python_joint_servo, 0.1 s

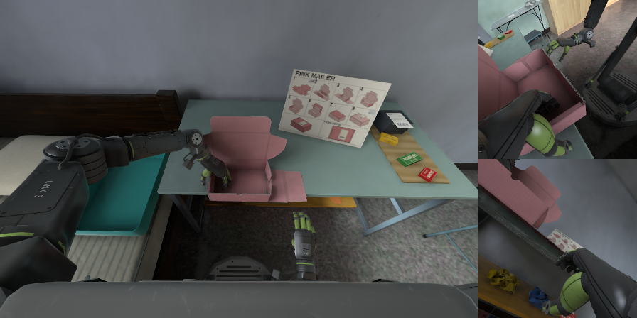R joints -30 9 -11 77 27 50 -17, 312 -232 707, 82 -8 -56, 56 -5 83, 74, tips 15 2 124, 21 91 126, 4 92 125, -13 92 122, -27 90 109. L joints 72 27 -103 72 113 -59 -58, 437 103 808, -21 20 -96, 11 98 18, 68, tips 15 -5 124, 21 -88 126, 4 -88 125, -12 -86 122, -28 -90 109. Torso joints 472. Base. Head 0 53. Camera 94 0 1433, 61 0 -79, 0 -100 0
right.servo_j([-0.524, 0.165, -0.199, 1.346, 0.468, 0.866, -0.297])
right.gripper.move(0.074)
right.move_thumb(0.015, 0.002, 0.124)
right.move_index(0.021, 0.091, 0.126)
right.move_middle(0.004, 0.092, 0.125)
right.move_ring(-0.013, 0.092, 0.122)
right.move_little(-0.027, 0.090, 0.109)
left.servo_j([1.254, 0.480, -1.794, 1.251, 1.970, -1.037, -1.016])
left.gripper.move(0.068)
left.move_thumb(0.015, -0.005, 0.124)
left.move_index(0.021, -0.088, 0.126)
left.move_middle(0.004, -0.088, 0.125)
left.move_ring(-0.012, -0.086, 0.122)
left.move_little(-0.028, -0.090, 0.109)
torso.move(0.472)
base.move(0.000, 0.000, 0.000)
head.move(0.001, 0.918)

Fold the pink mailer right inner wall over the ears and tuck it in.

right.servo_j([-0.470, 0.216, -0.197, 1.342, 0.474, 0.810, -0.257])
right.move_middle(0.004, 0.091, 0.125)
right.move_ring(-0.013, 0.091, 0.122)
right.move_little(-0.028, 0.094, 0.107)
left.servo_j([1.246, 0.466, -1.806, 1.229, 1.969, -1.053, -1.018])
left.move_thumb(0.015, -0.006, 0.124)
left.move_middle(0.004, -0.089, 0.125)
left.move_ring(-0.011, -0.092, 0.123)
